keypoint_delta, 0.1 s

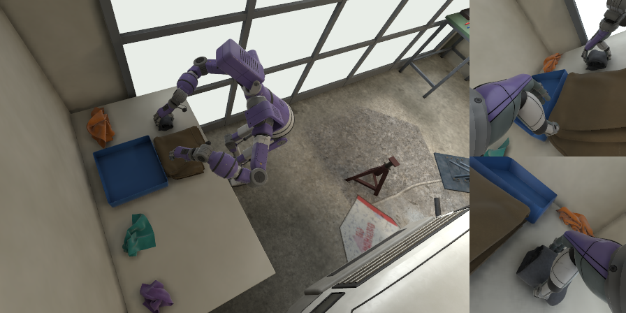R -237 1443 987, -5 100 -2, -89 -5 -45, 77, tips 15 0 124, 21 91 125, 4 94 125, -12 94 122. L -105 1305 665, -16 99 5, 94 17 -31, 51, tips 15 -14 124, 21 -80 126, 4 -80 126, -12 -81 122. Base. Camera 1469, 13 87 47, 99 -15 0

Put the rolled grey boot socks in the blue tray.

R501499500491500494507500502t500505500i500496500m500495500r500496500 L500500500504501499496499501t500500500i500501500m500501500r500501500 B500500500
